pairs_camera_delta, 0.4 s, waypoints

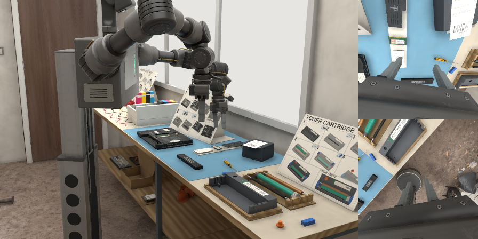R 80 -9 1353, 0 97 24, -10 24 -97, 30. L 207 31 1971, 6 100 8, 36 5 -93, 80. Base. Camera 1457, 0 -97 -24

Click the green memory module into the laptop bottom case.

R: position x=+0 y=+0 z=+0 | L: position x=-5 y=+81 z=+91 rotation rx=+9.2 ry=-8.7 rz=+2.0
